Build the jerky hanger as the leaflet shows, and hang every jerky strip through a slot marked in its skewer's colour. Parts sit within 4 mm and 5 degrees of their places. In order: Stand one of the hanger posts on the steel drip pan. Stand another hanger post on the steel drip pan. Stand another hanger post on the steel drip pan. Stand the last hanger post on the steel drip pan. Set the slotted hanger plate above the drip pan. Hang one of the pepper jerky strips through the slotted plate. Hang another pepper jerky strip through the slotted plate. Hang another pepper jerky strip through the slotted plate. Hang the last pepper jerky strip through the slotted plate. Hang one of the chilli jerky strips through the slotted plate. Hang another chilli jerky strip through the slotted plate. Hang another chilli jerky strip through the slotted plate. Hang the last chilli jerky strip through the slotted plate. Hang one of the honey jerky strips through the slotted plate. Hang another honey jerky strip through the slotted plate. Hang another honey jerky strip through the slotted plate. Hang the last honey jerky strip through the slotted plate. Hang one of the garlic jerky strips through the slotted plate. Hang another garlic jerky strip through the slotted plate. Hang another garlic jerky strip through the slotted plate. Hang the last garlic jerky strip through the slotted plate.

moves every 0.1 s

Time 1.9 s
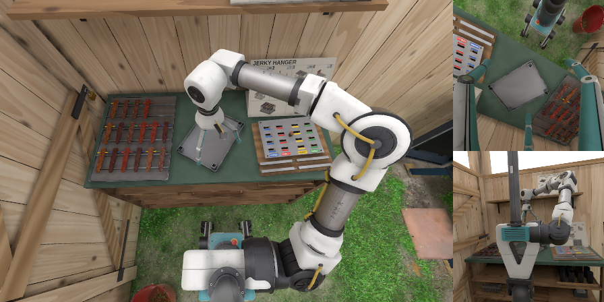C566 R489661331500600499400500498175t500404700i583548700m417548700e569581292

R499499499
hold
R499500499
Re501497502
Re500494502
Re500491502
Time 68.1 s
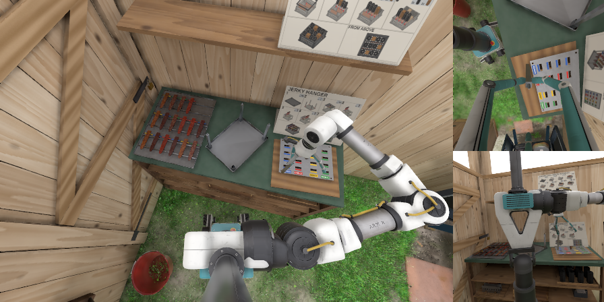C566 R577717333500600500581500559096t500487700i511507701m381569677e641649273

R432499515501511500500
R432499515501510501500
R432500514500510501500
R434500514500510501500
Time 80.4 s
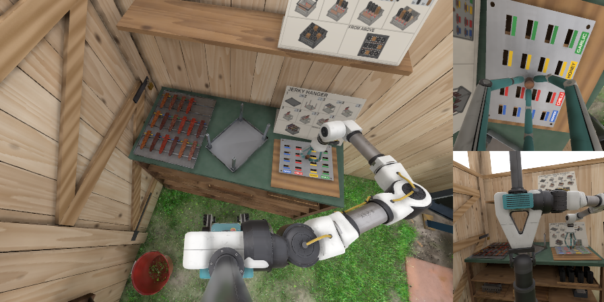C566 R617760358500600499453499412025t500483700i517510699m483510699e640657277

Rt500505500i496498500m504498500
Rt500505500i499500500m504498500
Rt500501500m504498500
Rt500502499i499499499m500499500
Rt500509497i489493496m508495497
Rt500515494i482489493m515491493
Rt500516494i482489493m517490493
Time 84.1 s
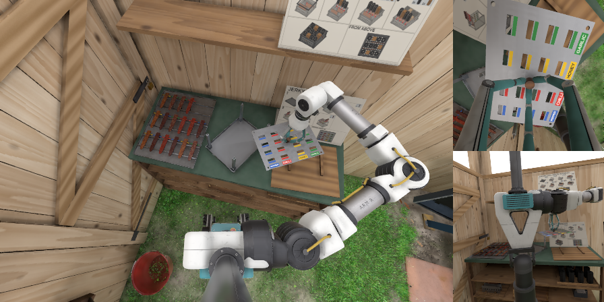C566 R574713362500600499499499400016t500488699i514509699m488507699e631643295

R445498520501486500500e472490538
R445498520501486500500
R445497520501486500500
R446498520500486500500
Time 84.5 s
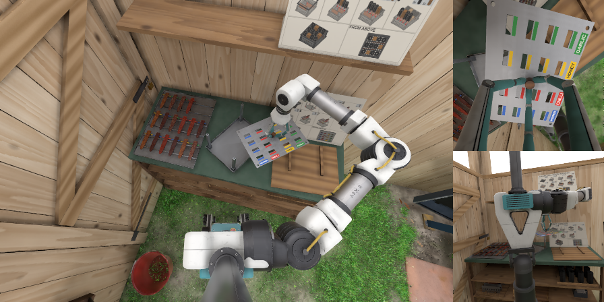C566 R556713369501600499515499401016t500488699i514509699m488507699e620639309

R446498520500486500500
R446498520501486500500
R447498519501487500500
R449499518501488501500
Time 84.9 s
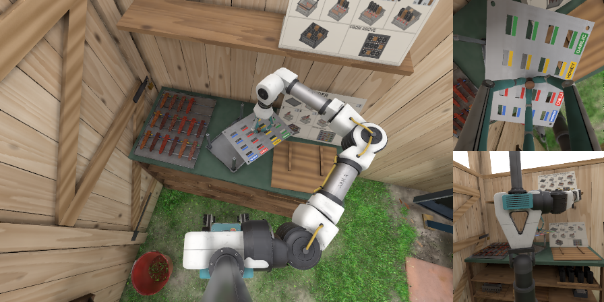C566 R539713376501600499531499405015t500488699i514509699m488507699e607639320

R452500517501489501500
R456502516500491501500e465502522
R462502514501493500500e467500519
R468502511501494500500e474501514
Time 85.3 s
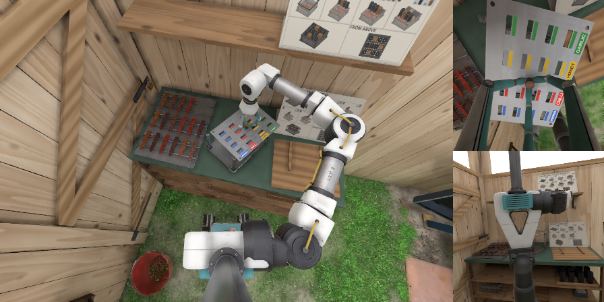C566 R524715381500600499542499409015t500488699i514509699m489508699e595639329

R477501507501496500500e481502510
R485500504e488501506
R492499502500499500500e494501503
R495498500
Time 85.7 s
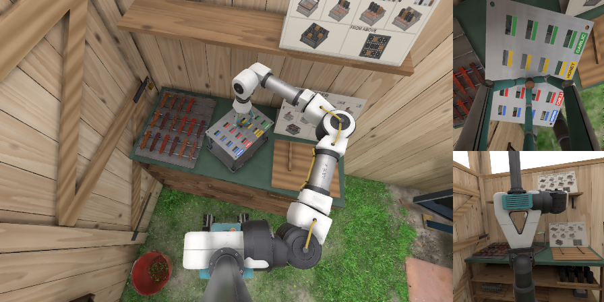C566 R518716384500600499545499411015t500488699i514509699m489508699e590639331

hold
R498497499501500500500
hold
hold
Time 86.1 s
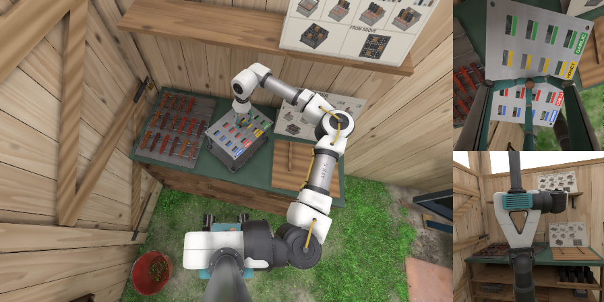C566 R518716384500600500545499411015t500488699i514509699m489507699e589640331

R498502499500499499500
R497507499499499498500
R497511499499499497500
R498511499
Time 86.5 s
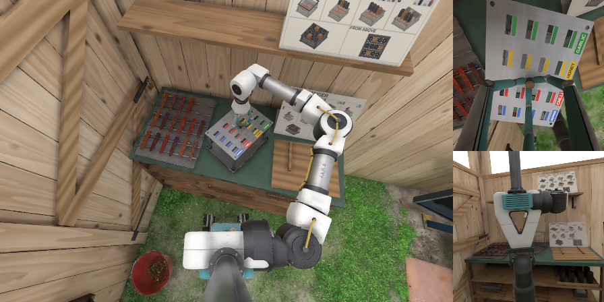C566 R518719384502600499546498411015t500488699i514509699m489508699e588641332

R498510498
R499508498t500517494
R499505498
R499502499
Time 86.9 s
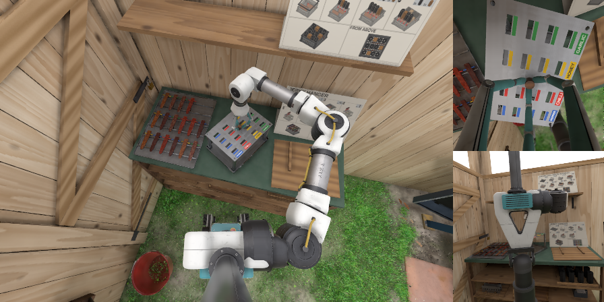C566 R517722384503600499546498411016t500488699i514509699m488507699e587642333

R499500498
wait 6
R499498498
hold
hold
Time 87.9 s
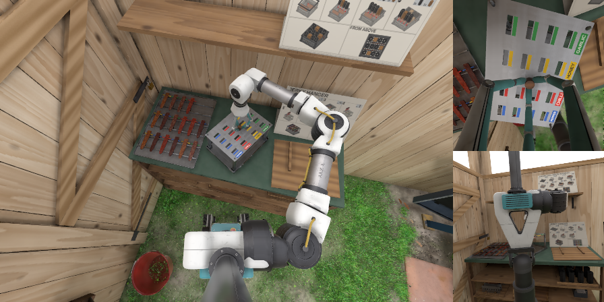C566 R517723384503600499546498411015t500488699i514509699m489507699e587642333

R499499498t500509497i487492495m513493495
Rt500500501i500500501m500500501
Rt500499500i501500500m499500500
Rt500499500i501501500m499501500
Rt500499499i501501499m499501499
Rt500498499i502501499m498502499
Rt500491500i506503500m493504500
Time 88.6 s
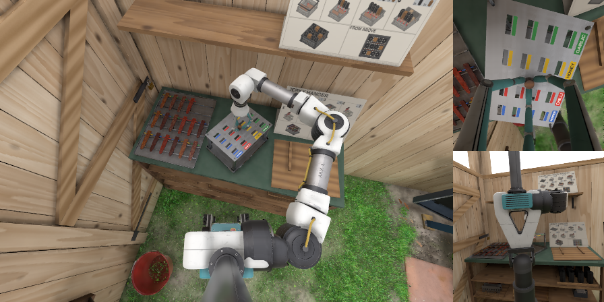C566 R518723384503600499546498411022t500484699i517510699m486509699e587643333

Rt500490500i504502500
Rt500494500
Rt500499500
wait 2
R499494499500506500500
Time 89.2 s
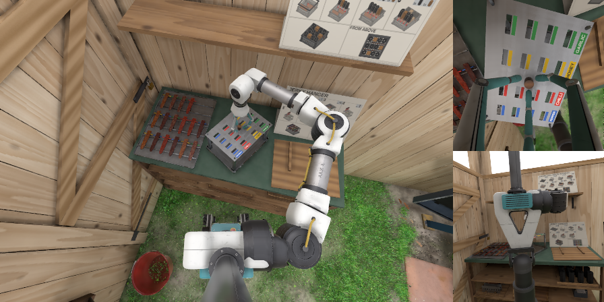C566 R518723384503600499546498411035t500475699i521512699m480512699e587643333

R499488499500513500500
R499480499500522500500
R499476498500528500500
R497477491500535500500
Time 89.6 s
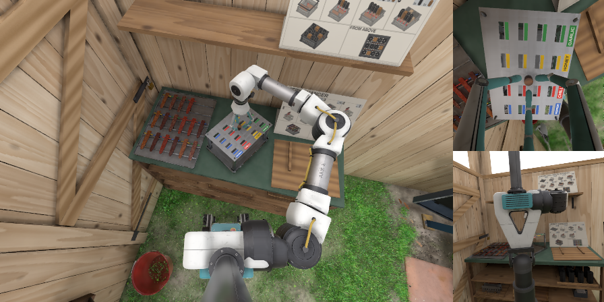C566 R518719384503600498531498405035t500476699i521512699m480512699e587640333

R495480483500540500500
R493486474500543500500
R491489469500544500500
R491492465500544500500e510490493
